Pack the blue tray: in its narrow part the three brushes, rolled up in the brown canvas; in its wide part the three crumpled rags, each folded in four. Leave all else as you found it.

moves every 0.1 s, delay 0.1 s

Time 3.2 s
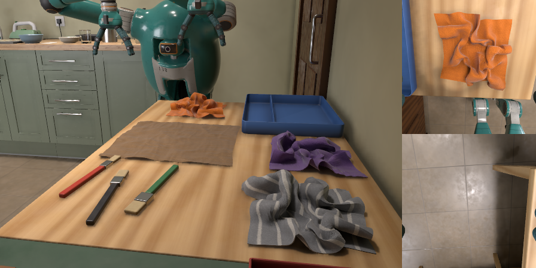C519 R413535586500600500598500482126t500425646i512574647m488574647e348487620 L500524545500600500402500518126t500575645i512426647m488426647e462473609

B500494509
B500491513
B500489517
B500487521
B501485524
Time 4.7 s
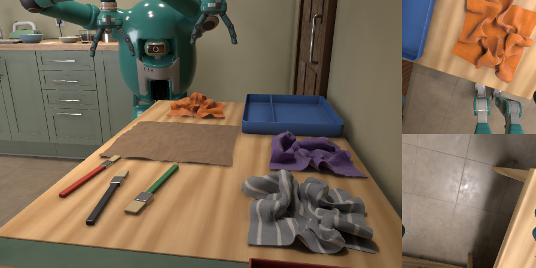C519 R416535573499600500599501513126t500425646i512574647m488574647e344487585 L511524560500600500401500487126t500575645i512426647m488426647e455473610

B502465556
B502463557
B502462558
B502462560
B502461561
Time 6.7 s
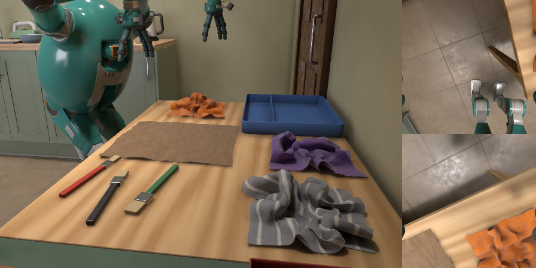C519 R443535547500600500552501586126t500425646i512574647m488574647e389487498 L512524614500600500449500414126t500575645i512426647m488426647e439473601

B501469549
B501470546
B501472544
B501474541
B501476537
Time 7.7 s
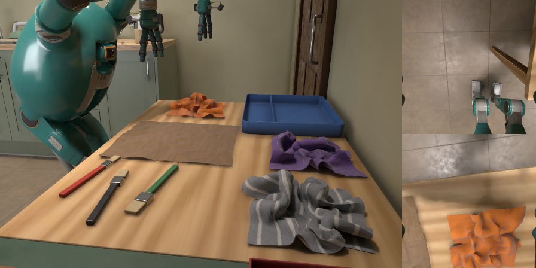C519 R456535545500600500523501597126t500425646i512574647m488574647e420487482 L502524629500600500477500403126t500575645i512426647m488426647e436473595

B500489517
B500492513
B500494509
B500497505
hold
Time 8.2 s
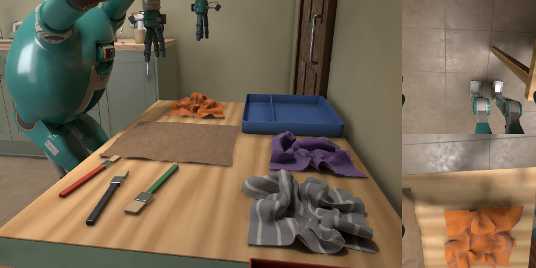C519 R459535545500600500518501598126t500425646i512574647m488574647e426487480 L500524632500600500483500401126t500575645i512426647m488426647e436473594

hold
hold
hold
hold
B500499500
B500497500
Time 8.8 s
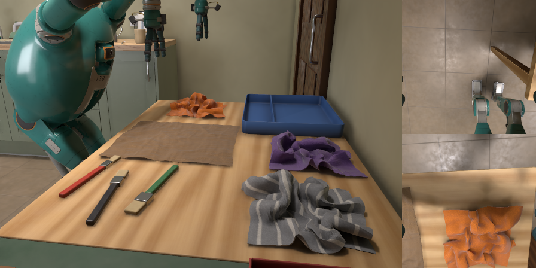C519 R459535545500600500517501598126t500425646i512574647m488574647e426487480 L500524632500600500483500401126t500575645i512426647m488426647e436473594

B501494500
B501491500
B501487500
B501484500
B502482500
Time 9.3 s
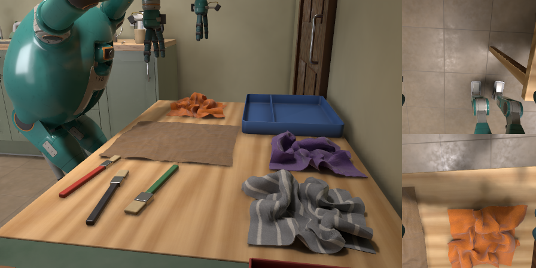C519 R459535541500600499517501598126t500425646i512574647m488574647e426487476 L499524629500600500483500401126t500575645i512426647m488426647e436473590

B502480500
B503477501
B503475501
B503472500
B503470500
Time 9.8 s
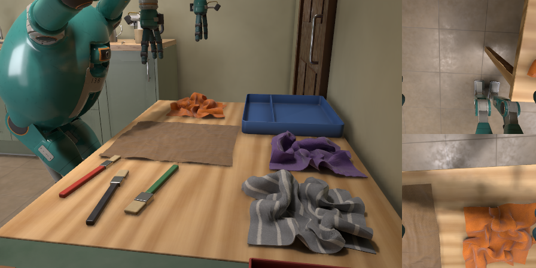C519 R458535530500600499517501599126t500425646i512574647m488574647e425487465 L499524617500600500483500401126t500575645i512426647m488426647e435473579

B503468500
B503467500
B503465501
B504463501
B504462500
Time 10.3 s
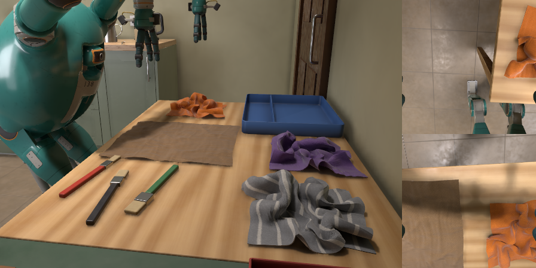C519 R457535513500600499517501599126t500425646i512574647m488574647e424487447 L497524600500600500483500401126t500575645i512426647m488426647e434473561

B504461500
B504461500
B504460501
B504460501
B504460501
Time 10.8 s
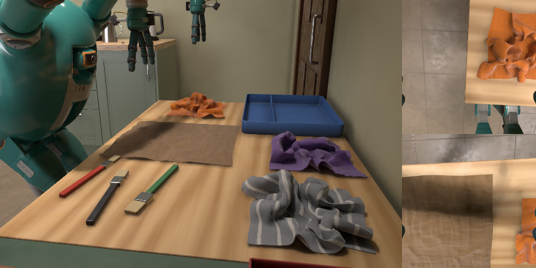C519 R456535492500600499517501599126t500425646i512574647m488574647e423487426 L496524579500600500484500401126t500575645i512426647m488426647e433473540

B504460500
B504460500
B503461500
B503462500
B504463500
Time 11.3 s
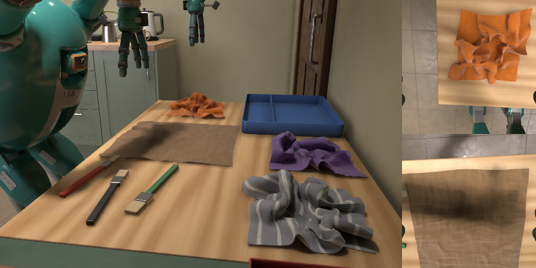C519 R454535470500600500517500599126t500425646i512574647m488574647e422487405 L495524558500600500484500401126t500575645i512426647m488426647e431473519

B504464501
B504466501
B503467500
B503469500
B503471500
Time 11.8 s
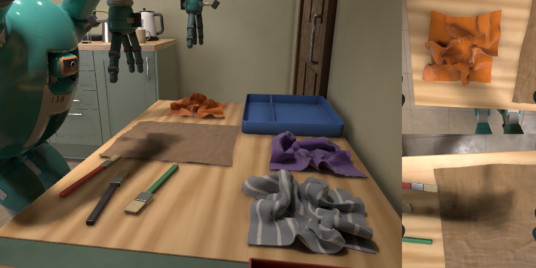C519 R453535451500600500517501599126t500425646i512574647m488574647e421487386 L493524539500600500484500401126t500575645i512426647m488426647e430473500

B503473500
B502476500
B502479501
B502481501
B502483500
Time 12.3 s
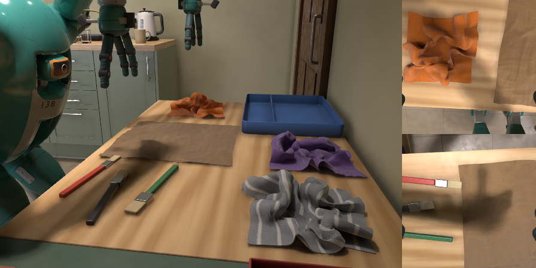C519 R452535437500600500517500599126t500425646i512574647m488574647e420487372 L492524525500600500484500401126t500575645i512426647m488426647e429473486

B501486500
B501489500
B501492500
B500495500
hold
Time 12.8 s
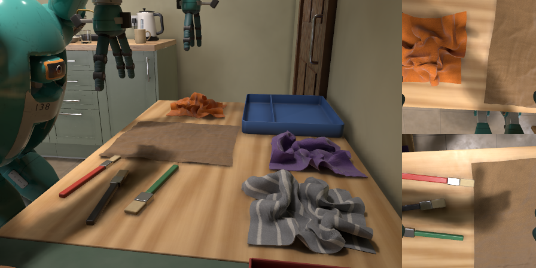C519 R452535430500600500516500599126t500425646i512574647m488574647e420487365 L492524518500600500484500401126t500575645i512426647m488426647e429473479

hold
hold
hold
hold
hold
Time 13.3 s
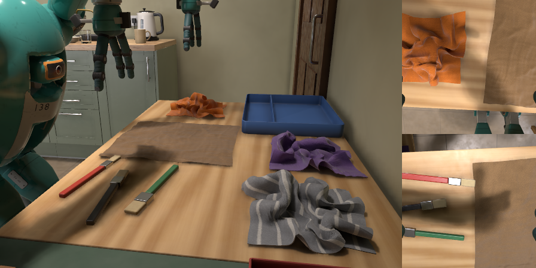C519 R452535430500600499516501599126t500425646i512574647m488574647e420487365 L492524518500600500484500401126t500575645i512426647m488426647e429473479

hold
R502504496500496500500t500503500i500497500m500497500
R505508492500491500500t500506503i500495502m500495502
R507509491500489500500t500503500i500498500m500498500
R507509491500489500500t500504501i500497501m500497501
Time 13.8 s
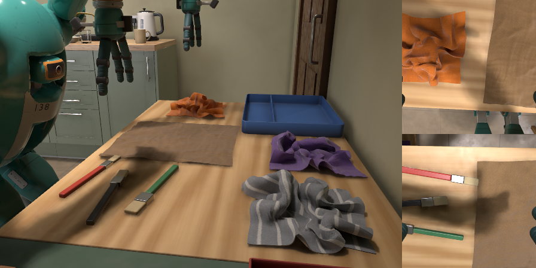C519 R453537428500600500508501600124t500429647i512570648m488570648e419488364 L492524518500600500484500401126t500575645i512426647m488426647e428473479

R506509491500490500500t500515503i500488503m500488503
R506509491500490500500t500502499i500498499m500498499
R506509491500490499500t500499498i500500498m500500498
R506509491500489499500t500496497i500499498m500499498
R506509491500489500500t500501499i500498499m500498499
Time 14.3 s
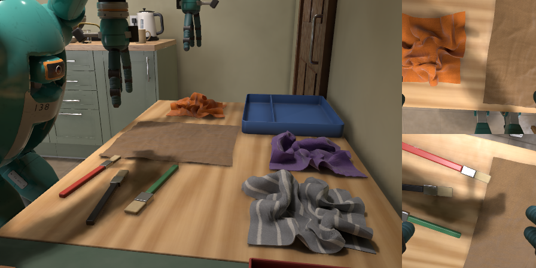C519 R457542423500600500489500599114t500434647i512565647m488565647e417492362 L492524518500600500484500401126t500575645i512426647m488426647e428473479

R506509491500490500500t500504499i500497499m500497499
R506509491500490500500t500505499i500497499m500497499
R506508491500490500500i500496500m500496500
R506509491500490500500t500503500i500495500m500495500
R506509491500489500500t500506500i500495500m500495500
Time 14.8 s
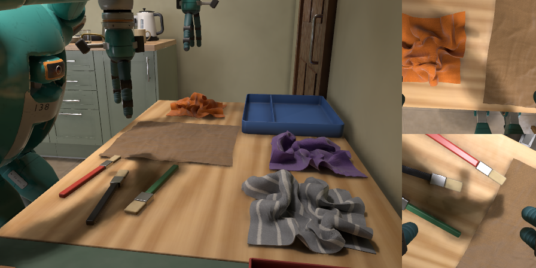C519 R460546418500600500470500595103t500439645i512560647m488560647e415494360 L492524518500600500484500401126t500575645i512426647m488426647e428473479

R506509491500489500500t500503500i500495500m500495500
R506509491500490499500t500506500i500495500m500495500
R506509491500490499500t500507500i500495500m500495500
R505509491500490500500t500506500i500495500m500495500
R506509491500489500500t500506500i500495500m500495500
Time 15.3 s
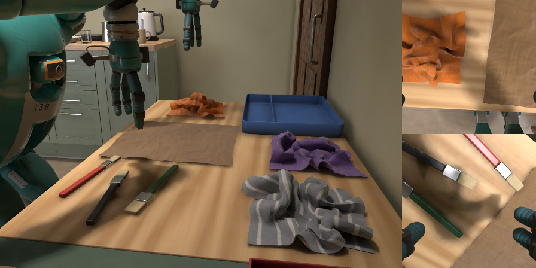C519 R463551413500600500452500588087t500448645i512552646m488552646e414497358 L492524518500600500484500401126t500575645i512426647m488426647e428473479

R506509491500489500500i500495500m500495500e499499499
R506509491499490500500t500506500i500495500m500495500e497501499
R506509491500490500500t500504500i500495500m500495500e499504499
R506509491500490500500t500501500i500495500m500495500e499504499
R506509491500490500500t500504500i500495500m500495500
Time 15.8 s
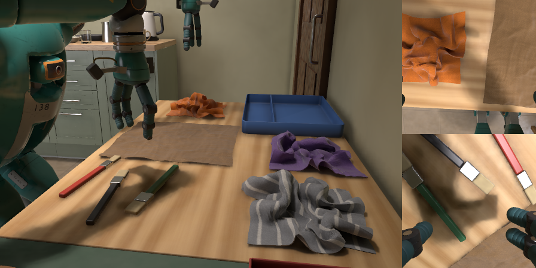C519 R466556408499600500435500576073t500455645i512545646m488545646e413498358 L492524518500600500484500401126t500575645i512426647m488426647e428473479

R506508491500489499500t500502500i500495500m500495500
R506509491500489499500t500505500i500495500m500495500
R506510491500490500500t500505500i500495500m500495500
R506509491500490500500t500505500i500495500m500495500
R506509491500490500500t500505500i500495500m500495500
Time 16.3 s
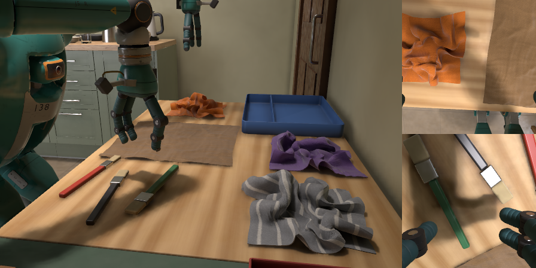C519 R469561404500600500422500562061t500460645i512538646m488538646e412501357 L492524518500600500484500401126t500575645i512426647m488426647e428473479

R505509491500490500500t500505500i500495500m500495500
R506509491500489500500t500505500i500495500m500495500
R506509491499489499500t500505500i500495500m500495500
R506509491499490499500t500505500i500495500m500495500
R506509491500490500500t500505500i500495500m500495500
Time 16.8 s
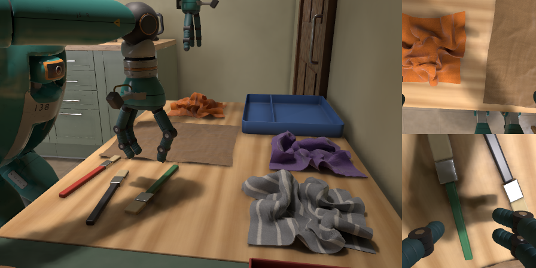C519 R472566399500600500411500546046t500467645i512531646m488531646e412503357 L492524518500600500484500401126t500575645i512426647m488426647e428473479

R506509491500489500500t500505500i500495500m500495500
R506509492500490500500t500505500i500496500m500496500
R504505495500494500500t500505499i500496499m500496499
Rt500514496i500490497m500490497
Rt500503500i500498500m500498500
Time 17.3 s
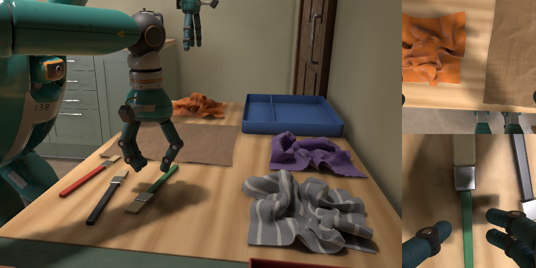C519 R475570395500600500405500531032t500475645i512524646m488524646e412505357 L492524518500600500484500401126t500575645i512426647m488426647e428473479

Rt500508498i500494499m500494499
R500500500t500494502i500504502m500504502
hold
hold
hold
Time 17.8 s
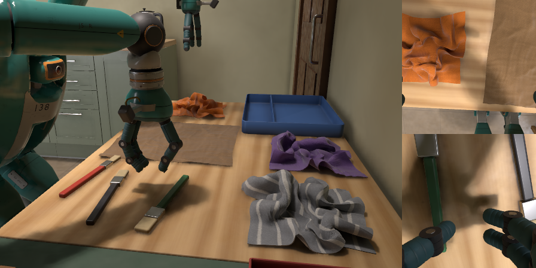C519 R475570395500600500405500532029t500477645i512523647m488523647e412505357 L492524518500600500484500401126t500575645i512426647m488426647e428473479

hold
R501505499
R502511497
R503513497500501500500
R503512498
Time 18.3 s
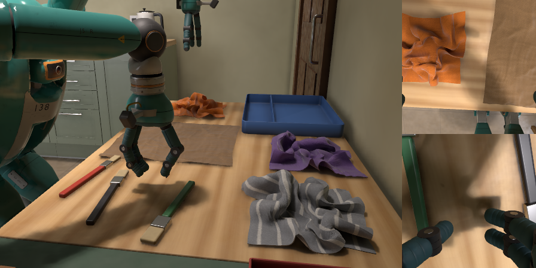C519 R476573394500600500405500532031t500475645i512523647m488523647e412506357 L492524518500600500484500401126t500575645i512426647m488426647e428473479

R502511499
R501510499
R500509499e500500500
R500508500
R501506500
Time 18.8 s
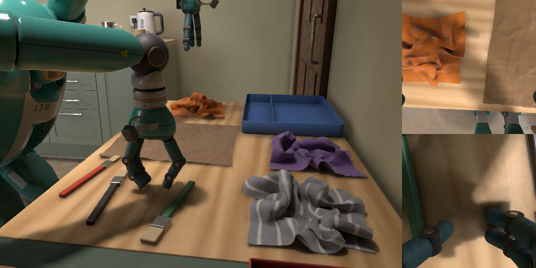C519 R476578394500600500405500533031t500475645i512523647m488523647e413508357 L492524518500600500484500401126t500575645i512426647m488426647e428473479

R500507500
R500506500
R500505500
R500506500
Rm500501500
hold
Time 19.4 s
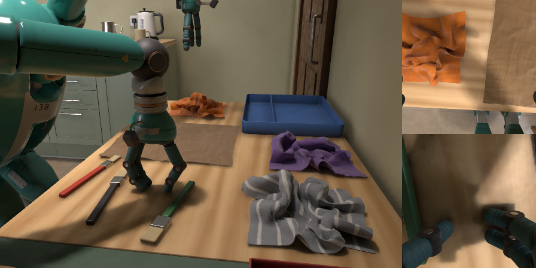C519 R476580394500600500405500533031t500476645i512524646m488524646e414509357 L492524518500600500484500401126t500575645i512426647m488426647e428473479

Ri500501500
R499504500t500497500i500503500m500503500
R499498500t500496501i500504501m500504501
R500490500t500493501i500507501m500506501
R501484499t500495500i500505500
R500484499t500496500m500503500
R500487499m500502500
